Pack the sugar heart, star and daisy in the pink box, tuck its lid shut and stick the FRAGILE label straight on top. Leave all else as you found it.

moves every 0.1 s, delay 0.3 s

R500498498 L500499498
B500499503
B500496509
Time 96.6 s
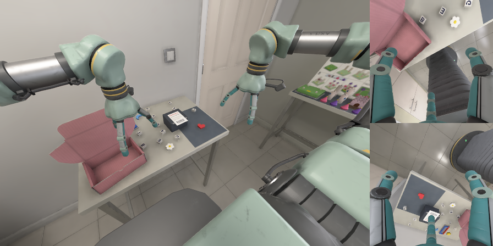C542 R558576357500600500416500446142t500418647i571541647m429541647e610514309 L453580325500600500584500554142t500582647i571459647m429459647e404525274

B500492519
B499488529
B499484539
B499480548
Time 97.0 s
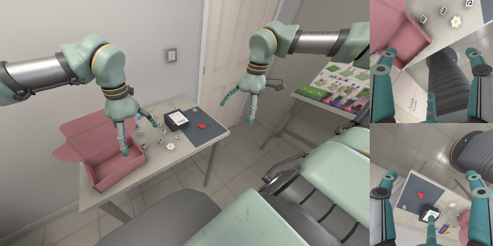C542 R559575357500600500416500446142t500418647i571541647m429541647e610514309 L453580325500600500584500554142t500582647i571459647m429459647e404525275

B500476557
B500473564
L499499499 B500471570
B500469576
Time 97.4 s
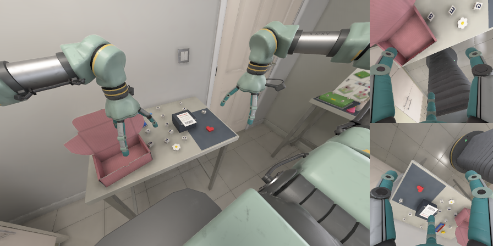C542 R559575358500600500416500446142t500418647i571541647m429541647e610514309 L453580325500600500584500554142t500582647i571459647m429459647e404525275

B500467581
B501465584
B501464586
B501464587
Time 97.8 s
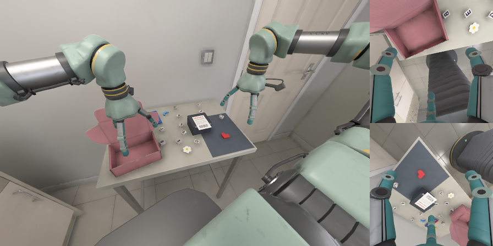C542 R558575357500600500416500446142t500418647i571541647m429541647e610514309 L453580325500600500584500554142t500582647i571459647m429459647e404525274

B500465587
B500465585
B500466582
B500467578
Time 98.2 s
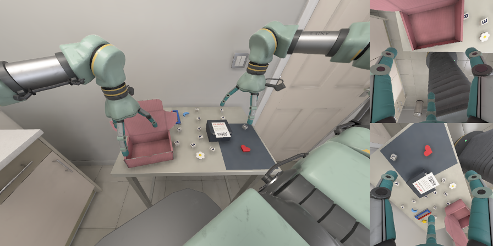C542 R558576357500600500416500446142t500418647i571541647m429541647e609514309 L453580325500600500584500554142t500582647i571459647m429459647e403525274

B500470574
B500472568
B500475561
B500478553
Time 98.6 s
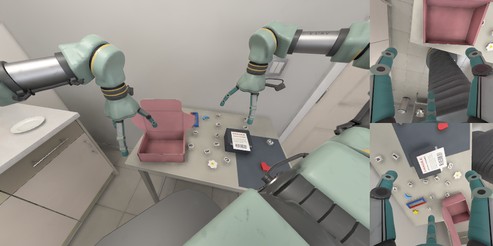C542 R558575357500600500416500446142t500418647i571541647m429541647e610514305 L453580325500600500584500554142t500582647i571459647m429459647e403525276

B500482544
B499486535
B499490525
B500494515
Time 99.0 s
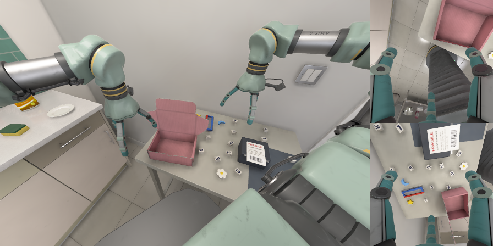C542 R558576357500600500416500446142t500418647i571541647m429541647e609514308 L453580324500600500584500554142t500582647i571459647m429459647e403525274

hold
hold
R499499499
hold
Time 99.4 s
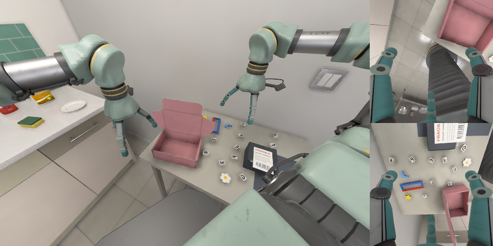C542 R558575357500600500416500446142t500418647i571541647m429541647e609514309 L453580324500600500584500554142t500582647i571459647m429459647e403525274

hold
hold
hold
R502499499500501500500
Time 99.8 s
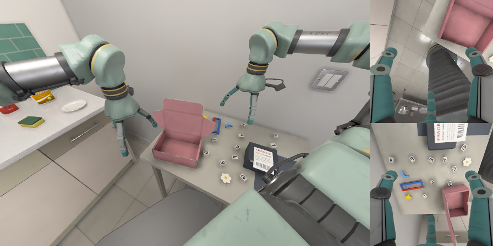C542 R558575357500600500416500446142t500418647i571541647m429541647e610514309 L453580325500600500584500554142t500582647i571459647m429459647e404525274

R506500501501502501500
R511502503501504502500
R516505505501506503500e510517499
R519508506500507503500e512522499
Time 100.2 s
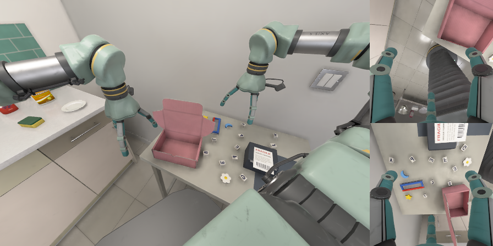C542 R559576358500600500415500447142t500418647i571541647m429541647e610515308 L453580325500600500584500554142t500582647i571459647m429459647e404525274

R521511508500508504500e514528500
R522515509500509504500e513531501
R522519510500510504500e513536502
R520523511499510504500e511539504
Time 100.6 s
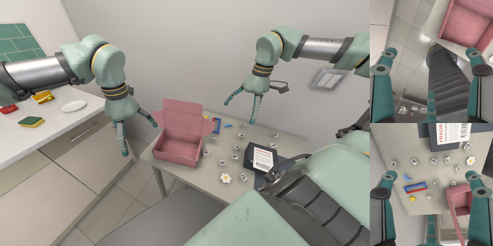C542 R565579360495600500412496454142t500418647i571541647m429541647e615522307 L453580325500600500584500554142t500582647i571459647m429459647e404525274

R516527512499509504500e508542507
R511530513498508504500e504545511
R504533514498507504500e499547516
R497533515497505503500e494545520
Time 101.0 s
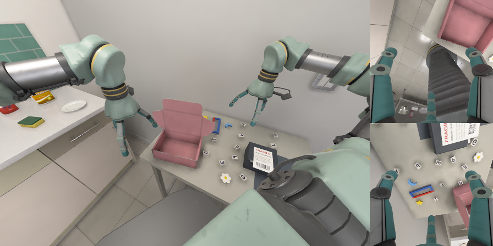C542 R572587365490599500407490465142t500418647i571541647m429541647e619535308 L453580325500600500584500554142t500582647i571459647m429459647e404525274

R490532517497504502500
R484529518497503501500
R478526519497502500500e478536530 Le502502502
R473521520498500499500e473530533
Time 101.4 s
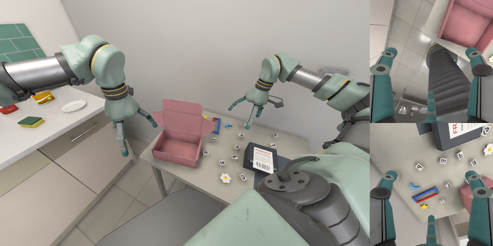C542 R572598371485599497405485472142t500418647i571541647m429541647e618549313 L453580324500600500584500554142t500582647i571459647m429459647e403525274

R469515522499499497500e469522534
R466510522500498496500e466516535
R467504521501498495500e466510532
R469499519502497495500e467506529
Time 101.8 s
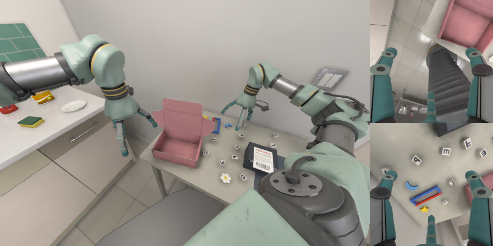C542 R563607378486599494405485473142t500418647i571541647m429541647e610560323 L453580324500600500584500554142t500582647i571459647m429459647e403526274

R471495518503497494500e468502526
R474493516503498494500e470498523
R477491514503499495500e473495520
R481490512503499495500e477494516
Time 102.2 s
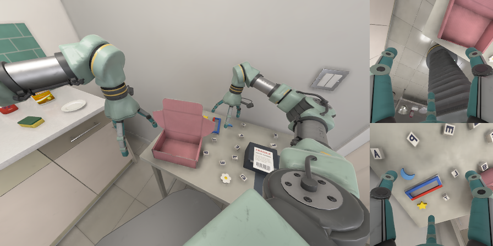C542 R551608386493600496405492470142t500418647i571541647m429541647e599563333 L453580324500600500584500554142t500582647i571459647m429459647e404526274

R485490509503499496500e481494513
R489491506502499497500e485494510
R493493503502499498500
hold
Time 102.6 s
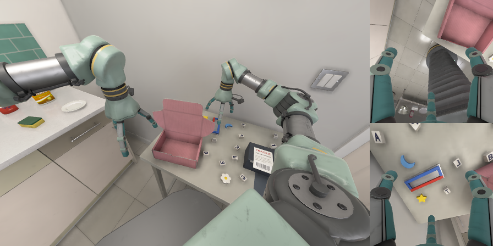C542 R545605391499600499405499468142t500418647i571541647m429541647e591560338 L453580324500600500584500554142t500582647i571459647m429459647e404526274

R499498499
hold
hold
hold
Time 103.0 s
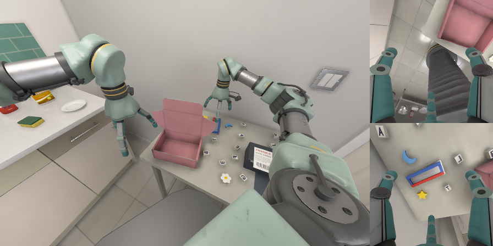C542 R544604392500600500405500468142t500418647i571541647m429541647e589559340 L453579324500600500584500554142t500582647i571459647m429459647e404525274

R499498498
R499497497
hold
R499497497
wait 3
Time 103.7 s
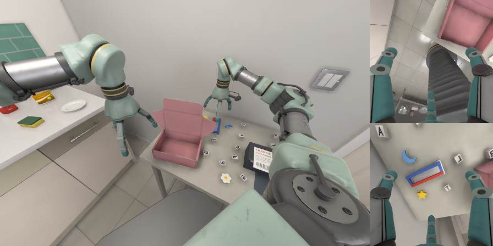C542 R544604392500600500405500468142t500418647i571541647m429541647e589559340 L453580324500600500584500554142t500582647i571459647m429459647e404525274

R499498500t500505500i496498500m504498500 L495499498t500495500i495503500m505503500
R499499501t500512500i490494500m510494500 L490499497501499499500t500488500i489506500m511506500
R498500504t500511500i490494500m510494500 L480499496501498498500t500488500i490506500m510506500
R496501506t500509499i491495499m509495499 L471499495502497497500t500491500i491505500m509505500
R495502508500500500500t500506500i491495500m509495500 L463499494502496496500t500494500i490506500m510506500
R495502509t500505500i490494500m510494500 L458499494503495496500t500495500i490506500m510506500
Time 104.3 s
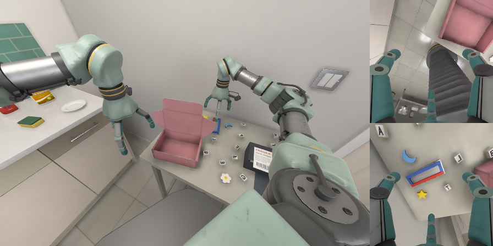C542 R543604393500600500405500468124t500430647i561535647m439535647e589559340 L449580324501600501583498555124t500570647i560465647m440465647e401526272

R495502510t500506500i490494500m510494500 L457499494503495495500t500495500i491505500m509505500
R495502510t500507500i490494500m510494500 L457499494503496496500t500493500i490506500m510505500
R495503510t500508500i490494500m510494500 L457499493502496496500t500492500i490506500m510506500
R496503510t500508500i490494500m510494500 L457499493502495496500t500492500i490506500m510506500
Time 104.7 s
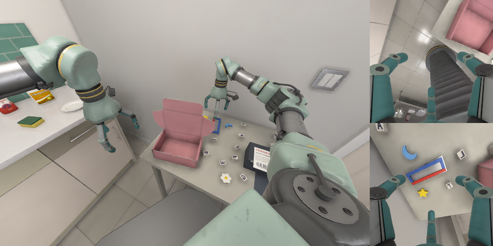C542 R542605396500600500405500468105t500436647i551529647m449529647e585559342 L437580322506600504580493559104t500564647i551471647m449471647e391528264

R496503510t500508500i490494500m510494500 L457499493502495495500t500492500i490506500m510506500
R496503510t500508500i490494500m510494500 L457499494502495495500t500492500i490506500m510506500
R495503510t500509500i489494500m511494500 L456499494502496495500t500491500i489506500m511506500
R494502510t500511500i494497500m506497500 L456499494502495496500t500490500i489506500m511506500
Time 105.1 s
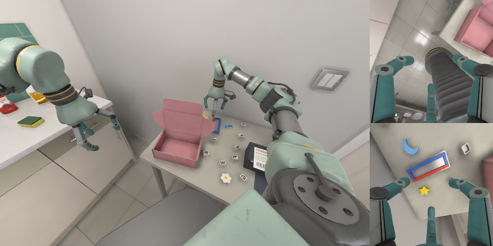C542 R540607401500600500405500468077t500447647i538522647m462522647e581560344 L420580320512599507576486564077t500553647i537478647m462478647e382531255

R495502510t500512500i495497500m505497500 L457500494502495496500t500488500i489506500m511507500
R495502510t500512500i497498500m503498500 L457499494502495496500t500488500i489507500m511507500
R496502510t500503499i494497498m506497498 L457500493502496495500t500487500i495503500m505503500
R495502510t500513496i481489493m519489493 L457499493503496495500t500487499i495503499m505503499
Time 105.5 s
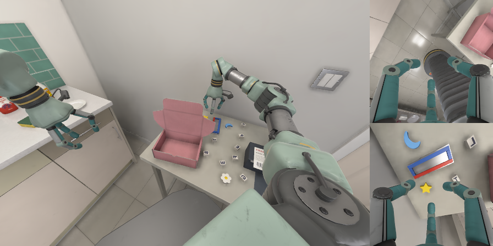C542 R539608404500600500405500468058t500459647i530517647m470517647e577560346 L407580319516598510572481567053t500542647i526485647m474485647e376533246

R495502510t500503499i497498499m503498499 L457500493503496495500t500487499
R495503510t500513497i489493496m511493496 L457499494502495495500t500493497i488507495m512507495
R495503510t500498502i510506503m490506503 L456500494502495495500t500498500i499501500m501501500
R495503510 L456499494502495494500t500496499i495503498m505503498
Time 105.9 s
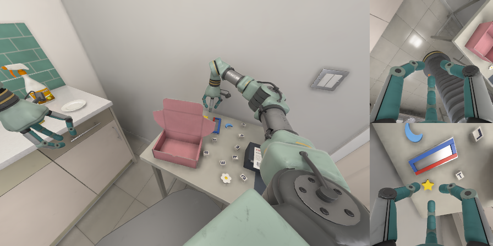C542 R537610409500600500405500468031t500470644i518510643m482510643e572560347 L392580317522597514567475570031t500526646i519489647m480489647e371535239

R495505509 L457499494502496494500t500486495i486508492m514508492
R496508508 L459499494502496494500t500501500i501499500m499499500
R497516506 L464499494502496495500t500503502i507496503m493496503
R498522503 L471500495502497496500t500506504
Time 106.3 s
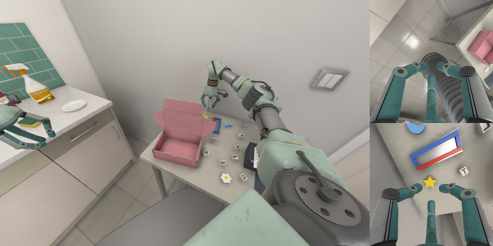C542 R535612413500600500405500468045t500469646i526515646m474515646e566560349 L377580316528594518561469573013t500518644i511494643m489494643e370537236

R499523501 L482499496
R500518499 L491499497501499499500
hold
R500503498
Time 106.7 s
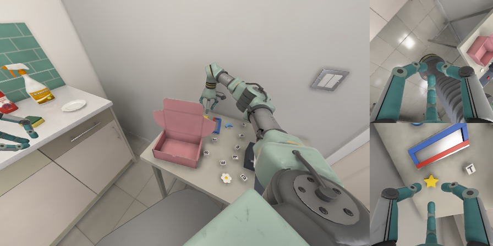C542 R535619415500600500405500468047t500468646i527516646m473516646e563563350 L366580314532592521556464575024t500521647i517490646m483490646e370538235

hold
hold
L500499499
hold
hold
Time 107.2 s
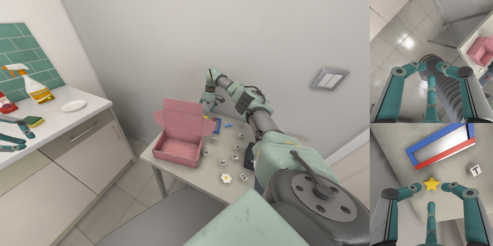C542 R534621415500600500405500468047t500468646i527516646m473516646e562565350 L365580314532592521555463575025t500521647i518490646m482490646e369538235

R500503498
R500508497
R500517497
R500522498
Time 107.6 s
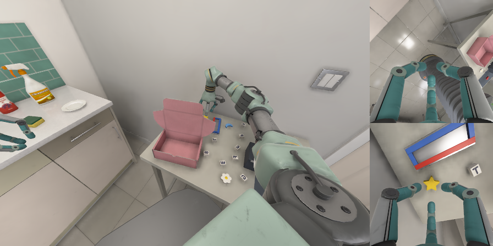C542 R534622415500600500405500468047t500468646i527516646m473516646e562565350 L365580314532592521555463575025t500521647i518490646m482490646e369538235

R501526498
R501525498
R501519498
R500511498
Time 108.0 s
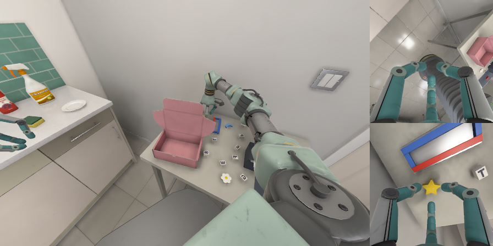C542 R534630415500600500405500468047t500468646i527516646m473516646e562569349 L365580314532592521555463575025t500521647i518490646m482490646e369538235

R500504498
hold
hold
Rt500504500i497498500m503498500
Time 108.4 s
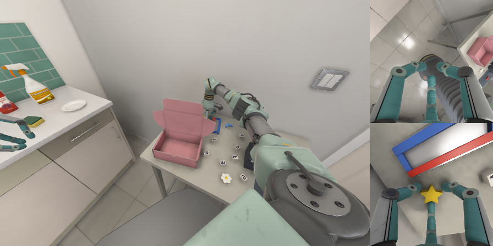C542 R535635415500600500405500468047t500468646i527516646m473516646e561572349 L365580314532592521555463575025t500521647i518490646m482490646e369538235

hold
Rt500505500
Rt500505500i497498500m503498500
Rt500505500i497498501m503498501
Rt500505500i497498501m503498501
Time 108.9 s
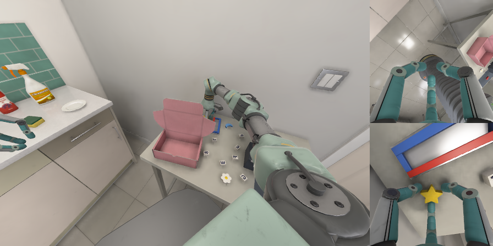C542 R535635415500600500405500468043t500471647i525515646m475515646e561572349 L365580314532592521555463575025t500521647i518490646m482490646e369538236

Rt500506499i496498500m504498500
Rt500501500i495498500m501500500
Ri495498500
Ri498499500
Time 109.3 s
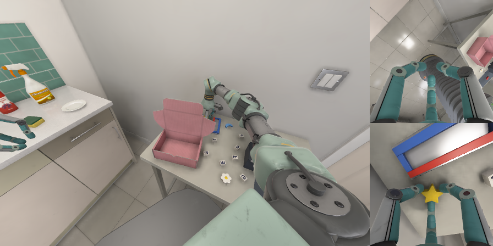C542 R535635415500600500405500468035t500475647i522512647m477513647e561572349 L365580314532592521555463575025t500521647i518490646m482490646e369538236

R500500498t500505498i496498498m506497498
Rt500509497i492496496m510494496
Rt500511496i489494495m514492494
hold
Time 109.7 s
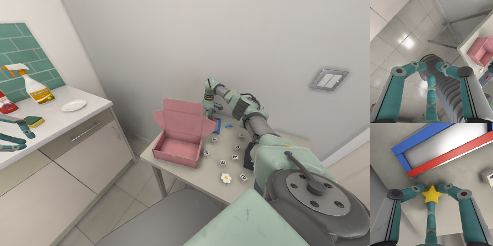C542 R534635415500600500405500468034t500475647i520511647m477513647e561572349 L365580314532592521555463575025t500521647i518490646m482490646e369538236

Rt500508497i491496496m512493495
Ri492498496
hold
Ri492499497m512492495
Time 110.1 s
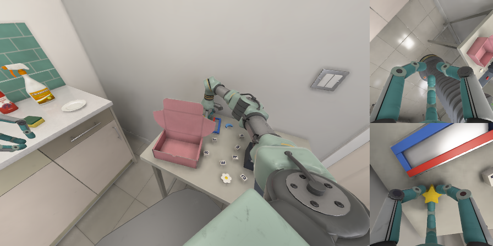C542 R534635415500600500405500468028t500479646i518508645m477513646e561572349 L365580314532592521555463575025t500521647i518490646m482490646e369538236

hold
R501496498
R501492498i491500497
R501481498t500505498i493501498m511493496
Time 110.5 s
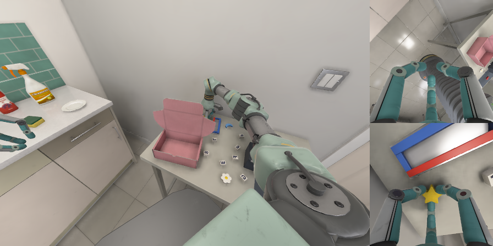C542 R534635415500600500405500468028t500479646i517509645m477513646e561572349 L365580314532592521555463575025t500521647i518490646m482490646e369538236

R500470496t500504499i495502499m509494497
R502458489
R505452479m511493496
R509450465m512493495
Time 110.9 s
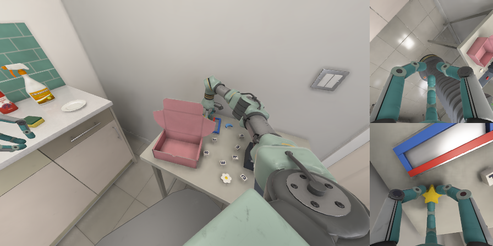C542 R535632415500600500405500468029t500479646i517510645m477513647e562569349 L365580314532592521555464575025t500521647i518490646m482490646e369538235

R512452453
R514457447t499505498i493500498m513492494 L501499498
R513462448t499506497i492499497m514492494
R510472459
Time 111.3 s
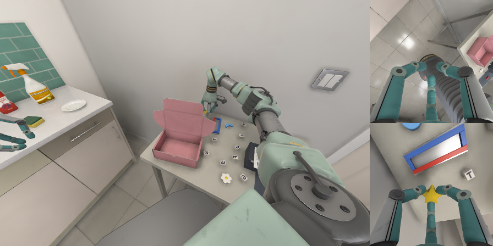C542 R537616407500600501405500468029t500479646i517510646m476513647e577563346 L365580314532592521555463575025t500521647i518490646m482490646e369538235

R506481472
R503490485t499505498
R501495493t499502499i496501499m510494496
R500498497499500500500
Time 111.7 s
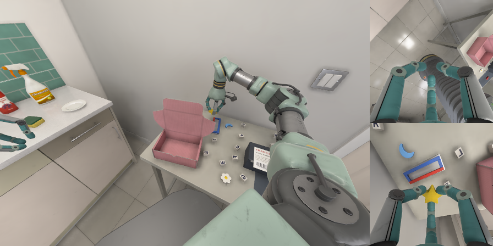C542 R541604392500600501405500468029t500480646i517510646m477513647e589559340 L365580314532592521555463575025t500521647i518490646m482490646e369538236

hold
Rm511493495
hold
B499502494
